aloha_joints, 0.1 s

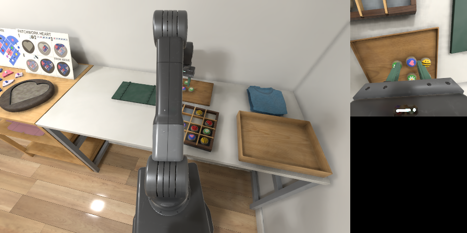R joints 7 58 59 0 63 17, 684 -143 896, 0 0 -100, 41 91 0, 45. Torso joints 476. Base. Camera -91 -8 1513, 63 -6 -77, -10 -100 0
[0.123, 1.008, 1.033, 0.002, 1.102, 0.300, 0.41, 0.476, 0.000, 0.000, 0.000]

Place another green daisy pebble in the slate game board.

[0.143, 1.129, 0.790, 0.001, 1.218, 0.282, 0.41, 0.476, 0.000, 0.000, 0.000]
